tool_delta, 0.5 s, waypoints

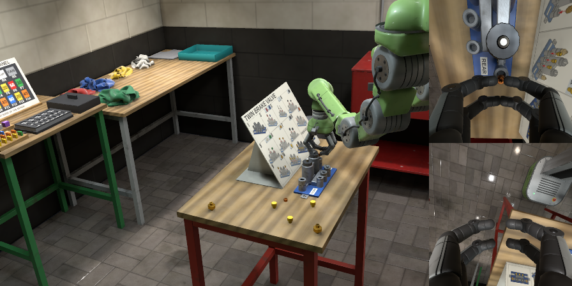R 618 755 1830, 0 100 0, -23 0 -97, 16, tips 19 -16 131, 18 16 131, -18 16 131, -18 -17 131. L 336 819 1644, 0 100 0, -87 0 49, 7, tips 19 12 131, 18 -12 131, -18 -6 130, -18 6 130. Base. Camera 882, -4 41 91, 100 9 0

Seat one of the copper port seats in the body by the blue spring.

R500500500t500500500i500500500m500501500r500500500 L503500513500500500493t500496497i500507496m500504498r500496498 B500500500
